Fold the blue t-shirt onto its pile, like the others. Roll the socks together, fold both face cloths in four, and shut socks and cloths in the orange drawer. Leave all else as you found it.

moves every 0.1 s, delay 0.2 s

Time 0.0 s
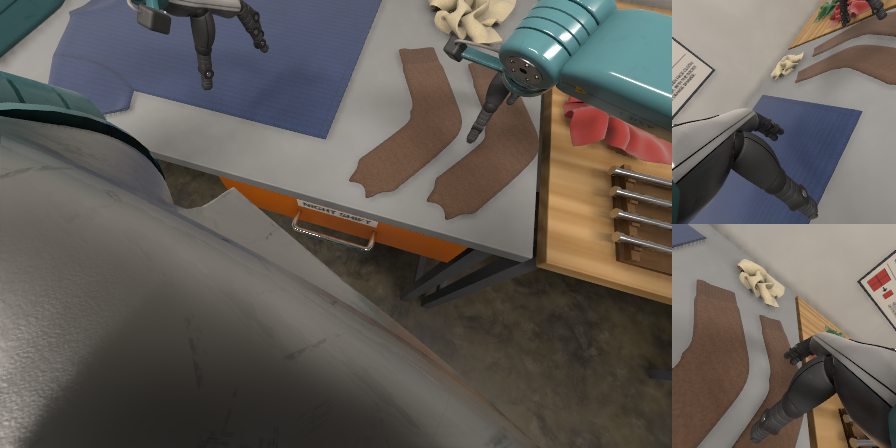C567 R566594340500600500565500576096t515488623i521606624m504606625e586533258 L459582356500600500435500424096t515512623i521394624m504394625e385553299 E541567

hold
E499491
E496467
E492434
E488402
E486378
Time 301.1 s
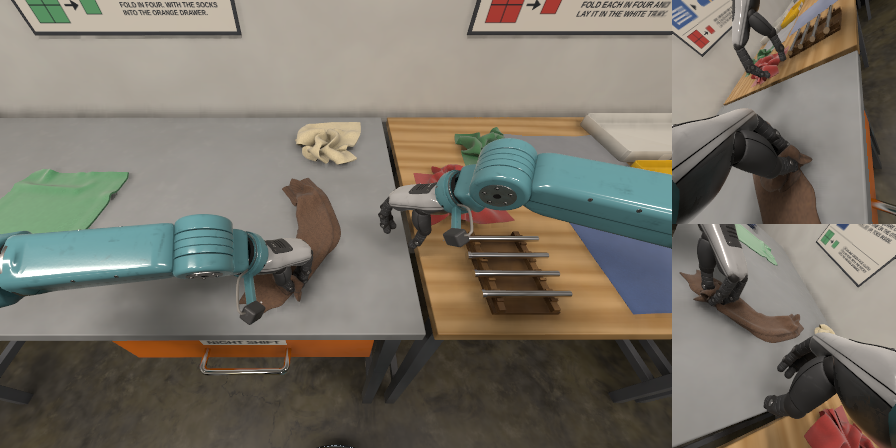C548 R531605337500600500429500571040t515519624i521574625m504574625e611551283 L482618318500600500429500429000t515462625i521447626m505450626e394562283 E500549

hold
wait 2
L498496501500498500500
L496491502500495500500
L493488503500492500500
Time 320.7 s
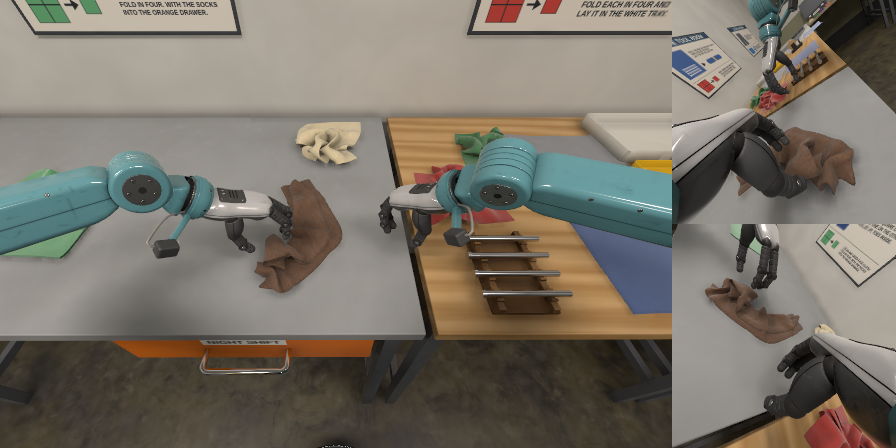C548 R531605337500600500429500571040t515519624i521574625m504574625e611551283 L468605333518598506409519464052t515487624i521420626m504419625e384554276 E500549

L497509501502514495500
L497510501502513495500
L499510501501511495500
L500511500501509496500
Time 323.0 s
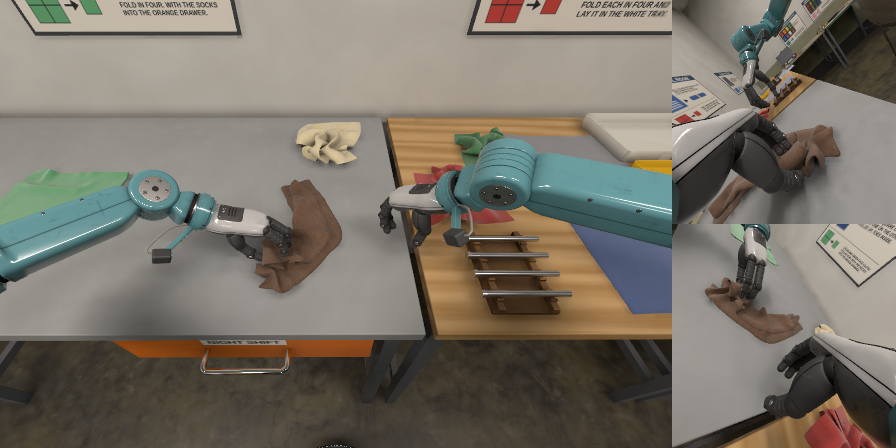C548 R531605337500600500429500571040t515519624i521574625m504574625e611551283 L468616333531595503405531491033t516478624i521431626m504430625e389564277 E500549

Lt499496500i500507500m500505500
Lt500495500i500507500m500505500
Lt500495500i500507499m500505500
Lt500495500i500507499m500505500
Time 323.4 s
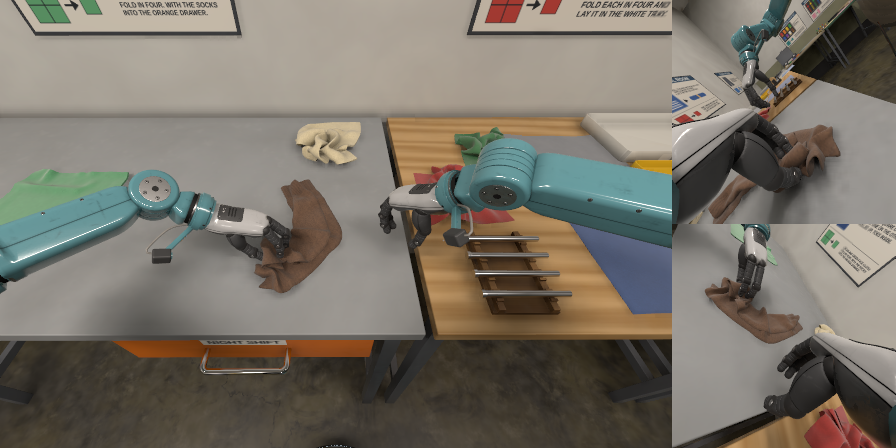C548 R531605337500600500429500571040t515519624i521574625m504574625e611551283 L468616333531595503405531491023t515474624i521438626m504435625e389564277 E500549

Lt500495500i500506500m500505500
Lt500495500i500505500m500505500
Lt500495500i500506499m500506500
Lt500494500i500506499m500506500
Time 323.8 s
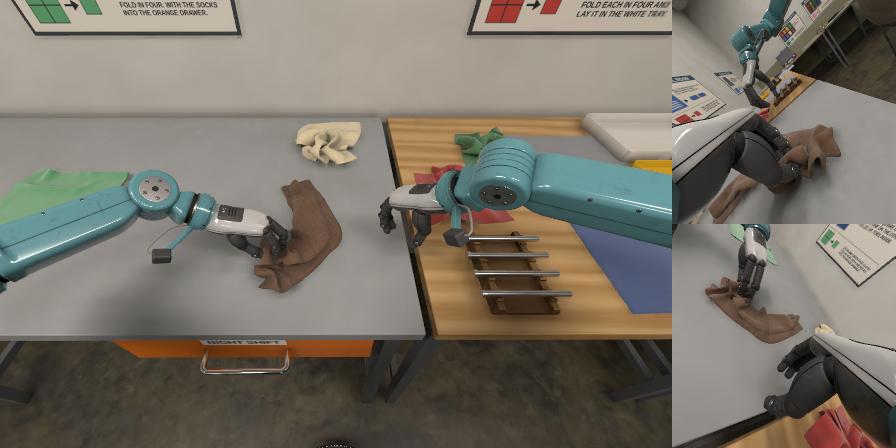C548 R531605337500600500429500571040t515519624i521574625m504574625e611551283 L468616333531595503405531491009t515468625i521447626m504442626e389564277 E500549

Lt500493500m500506500
Lt500492499m500506499
Lt500490497i499505498m500503498
Lt502474491i498516493m501508496
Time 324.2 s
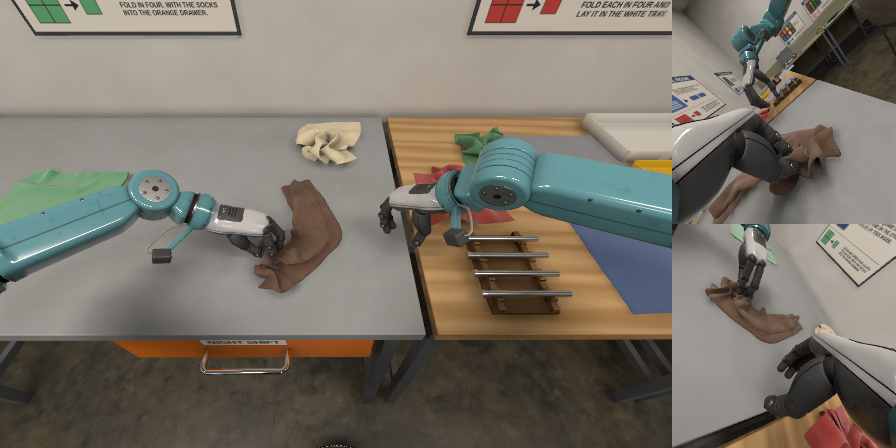C548 R531605337500600500429500571040t515519624i521574625m504574625e611551283 L468616333531595503405531491002t515466626i522450626m504449626e389564277 E500549

Lt504461481i496525487m501512493
Lt506456476i497528484m501514492
hold
hold
hold
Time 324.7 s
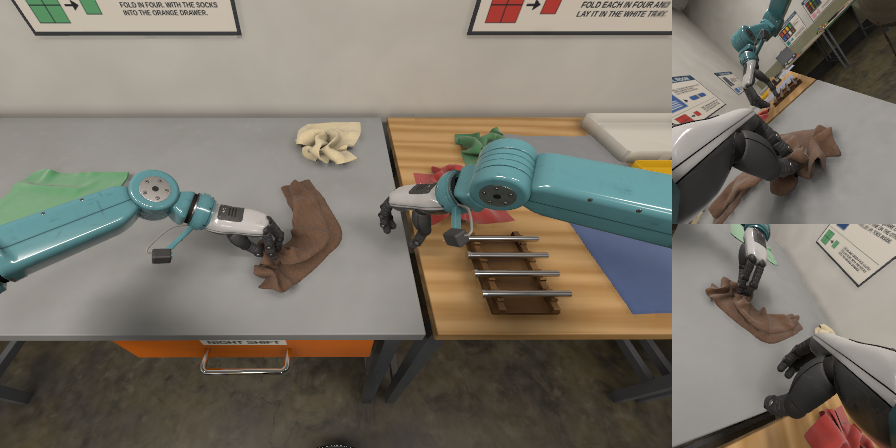C548 R531605337500600500429500571040t515519624i521574625m504574625e611551283 L468616333531595503405531491000t515464625i521450625m504451625e389564277 E500549

L499497499500497501500t506458477
L499494497499493502500
L499491494499489502500
L498491491499486503500
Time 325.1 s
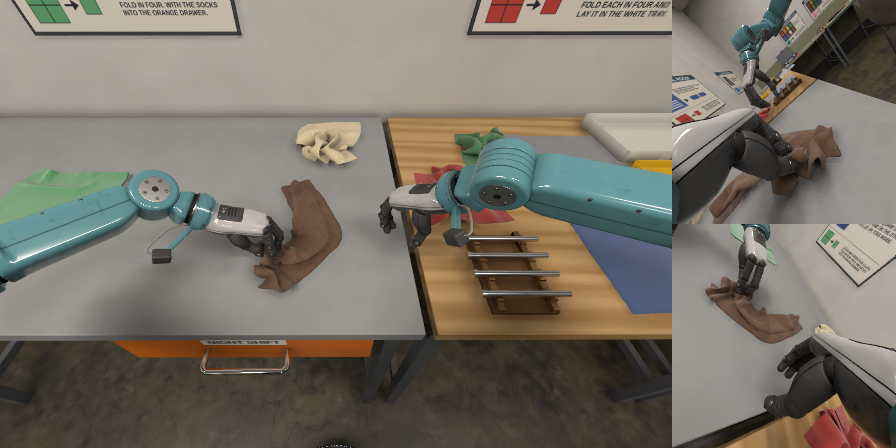C548 R531605337500600500429500571040t515519624i521574625m504574625e611551283 L468615333530595504405530488000t515464625i522450626m504451625e387563276 E500549

L498491491500484503500
L499493490499484503500
L500496490498485503500
L500499489498485504500
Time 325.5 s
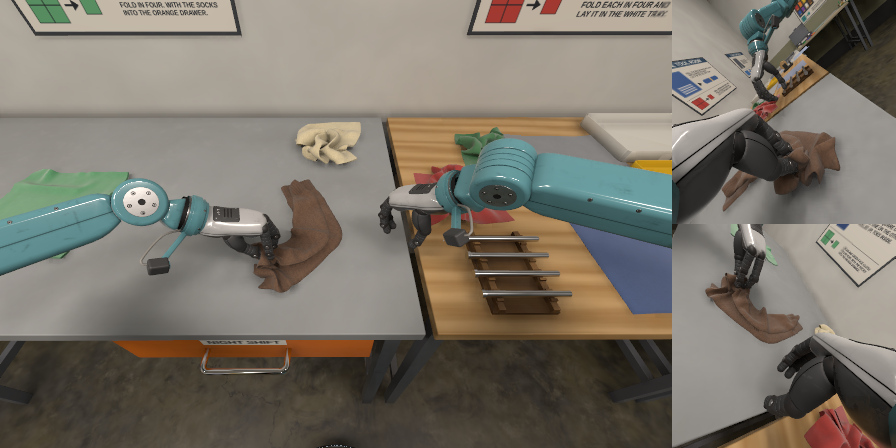C548 R531605337500600500429500571040t515519624i521574625m504574625e611551283 L467612330525597508408526471000t514464625i522450626m504451625e382559272 E500549

L501500487497484504500
L501501487497484504500
L500502488497484504500
L500502490497485504500
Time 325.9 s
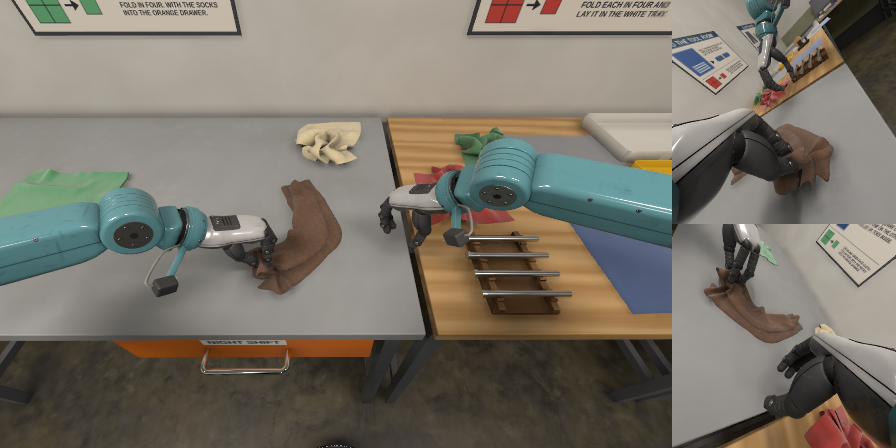C548 R531605337500600500429500571040t515519624i521574625m504574625e611551283 L467611325517598510417519448000t514464625i522450626m504451625e379555269 E500549

L501504492498486504500e502506501
L501506495498487503500
L501508498498491502500
L500508499499496501500
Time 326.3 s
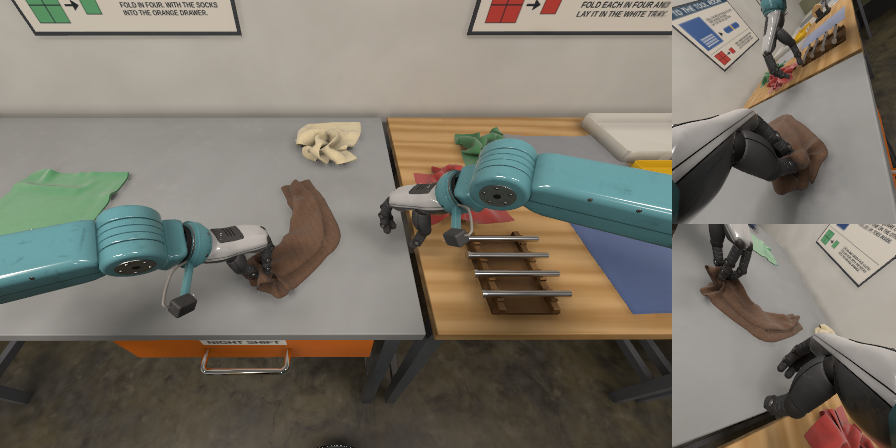C548 R531605337500600500429500571040t515519624i521574625m504574625e611551283 L467612321510599509428513432000t514464625i522450625m504451625e379557269 E500549

L500506500499498501500
hold
L500500500500500500500
hold
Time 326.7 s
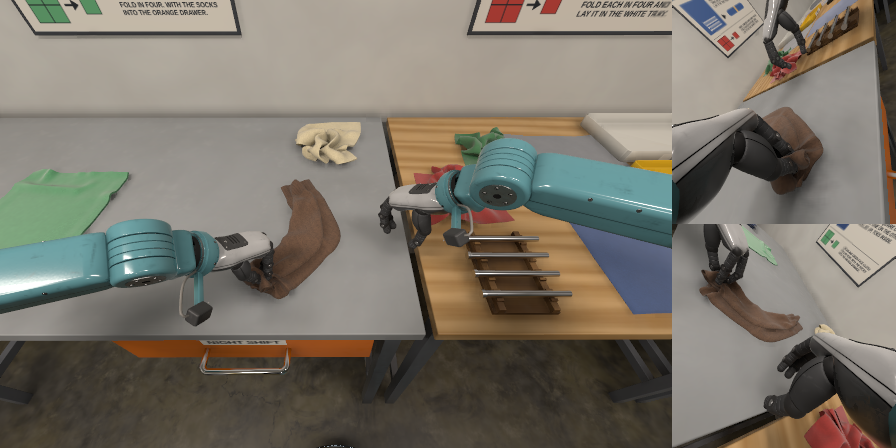C548 R531605337500600500429500571040t515519624i521574625m504574625e611551283 L467615320507599508434510426000t514464625i522450625m504451625e381560270 E500549

L500500500
Lt507459478i496527485m501512493
Lt504474488i498514493m500500497
Lt502506499i500483502m500483501
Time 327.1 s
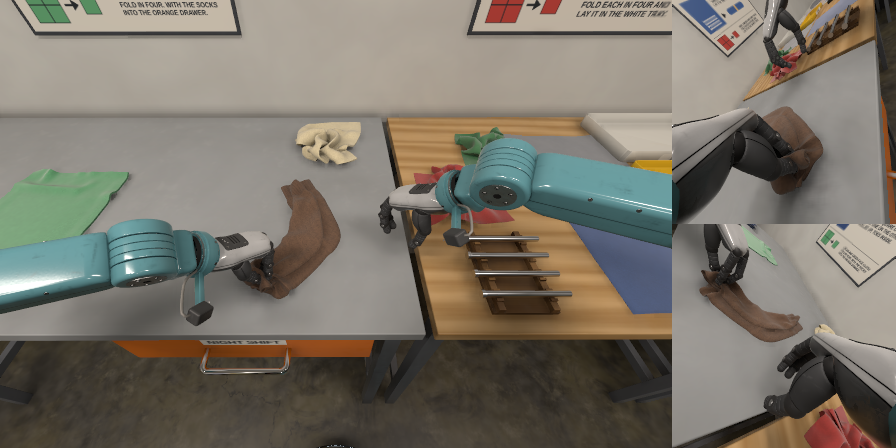C548 R531605337500600500429500571040t515519624i521574625m504574625e611551283 L467615320507599508434511426000t514464625i522450625m504451625e381560269 E500549

Lt501529500i500467501m499464501
Lt502534500i502464499m500467501
L500500500499500501500t501526500i501476498
Lt500509499i500491498m500492499
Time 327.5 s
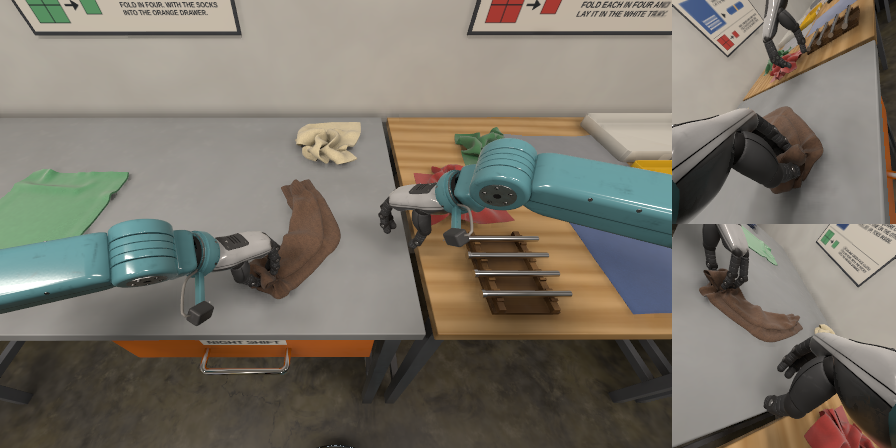C548 R531605337500600500429500571040t515519624i521574625m504574625e611551283 L467615320507599508434511426049t515485625i521421627m504420626e381560269 E500549

hold
Lm500499500
hold
L500501500499500501500
hold
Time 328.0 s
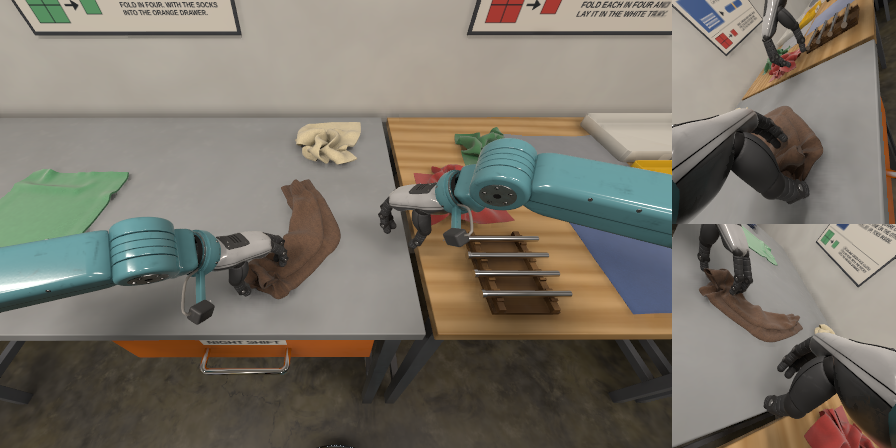C548 R531605337500600500429500571040t515519624i521574625m504574625e611551283 L467615320506600507434509426066t515494624i521413625m504412625e381560270 E500549

hold
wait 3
L500500501499500501500
hold
hold
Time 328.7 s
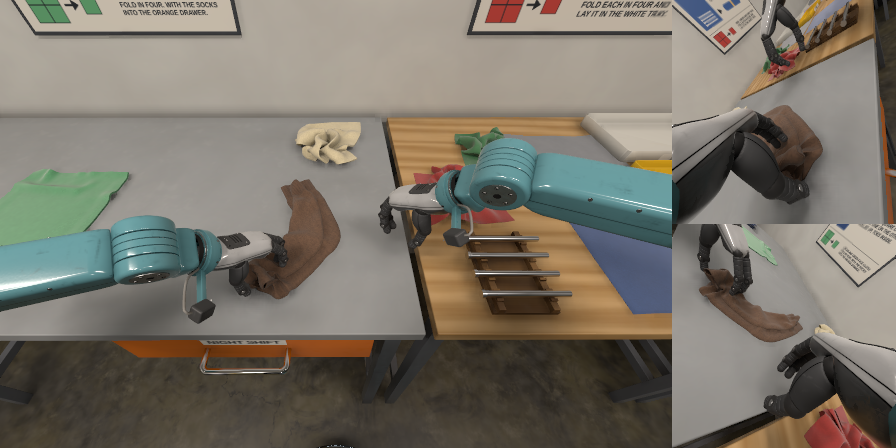C548 R531605337500600500429500571040t515519624i521574625m504574625e611551283 L467615320505600506433508426066t515494624i521413625m504412625e381560270 E500549

hold
L501501499
L501503499
L502506499
L502507499
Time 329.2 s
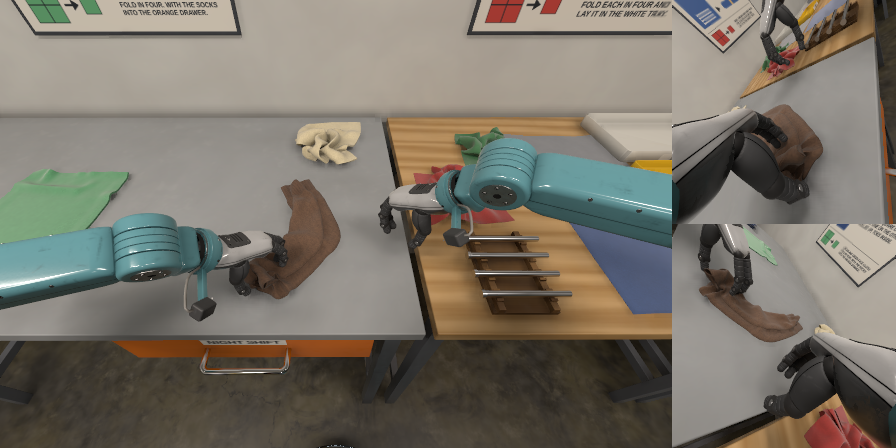C548 R531605337500600500429500571040t515519624i521574625m504574625e611551283 L467615320504600505433507426066t515494624i521413625m504412625e382560271 E500549

L502507498499500501500
L501507498
L501506499
L501504499
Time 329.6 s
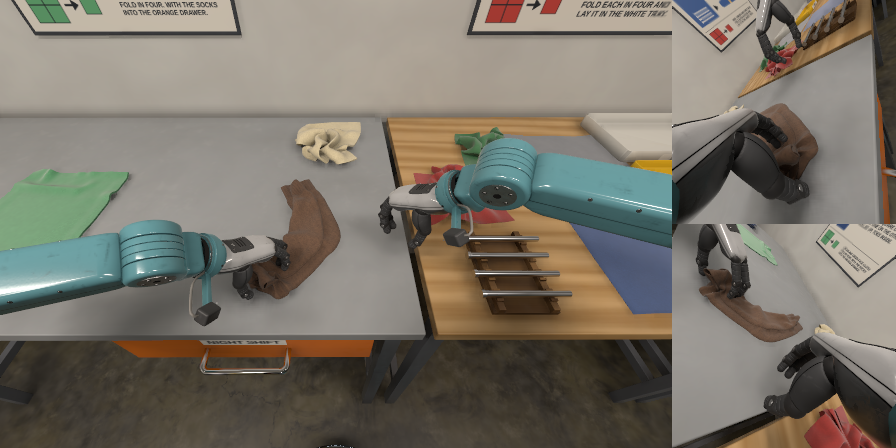C548 R531605337500600500429500571040t515519624i521574625m504574625e611551283 L468618320504600504433506426066t515494624i521413625m504412625e383561271 E500549

hold
hold
Lt501499500
hold
Lt502499500m501501500
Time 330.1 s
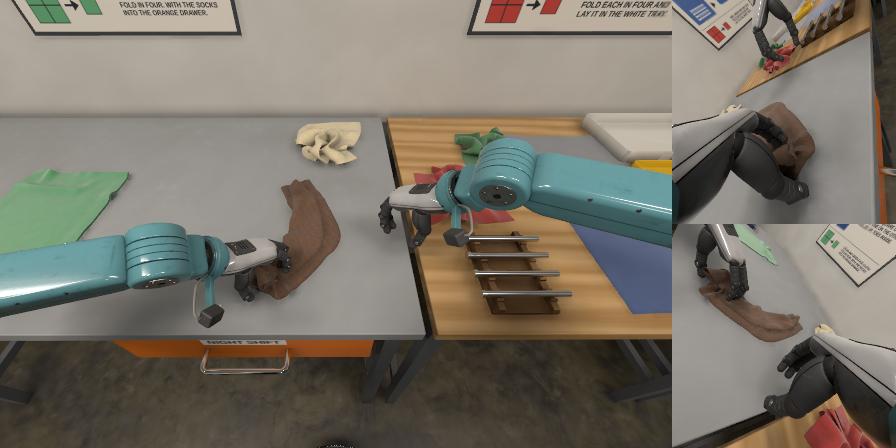C548 R531605337500600500429500571040t515519624i521574625m504574625e611551283 L468619320503600504433505426067t514494624i521413625m504413625e383562272 E500549

hold
Lt501496500i500504500m500503500
Lt501494500i500506500m500505500
Li500506500m500505500
Lt501494500i500506500m500505500
Lt500494500i500505500m500505500
Li500505500m500505500
Lt500494500i500505500m500505500
